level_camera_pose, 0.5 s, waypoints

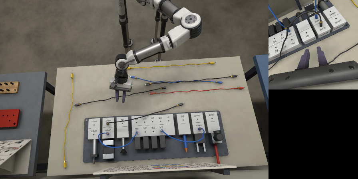R -118 983 285, -11 78 -62, -98 1 18, 24. Base. Camera 1110, -4 94 33, 100 4 0
R470746321489578438402501518024 B500500500

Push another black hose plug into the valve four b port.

R503746332490598484416501555028
